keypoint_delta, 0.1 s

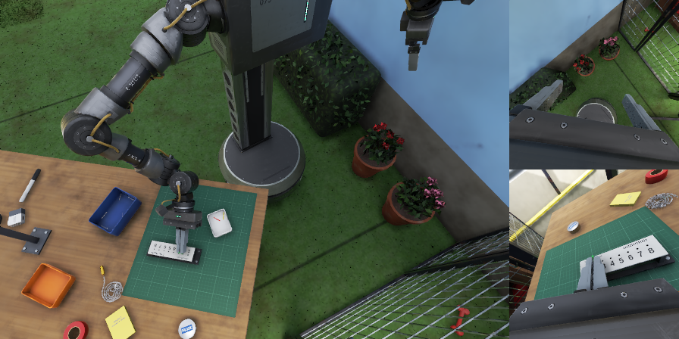R -252 831 149, -7 49 -87, -96 21 19, 2. L 438 499 623, 41 91 7, -37 24 -90, 110. Base. Camera 883, -2 89 45, 100 3 0

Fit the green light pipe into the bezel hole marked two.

R509500498484506504492500502 L500500499499500500499500500 B500500500
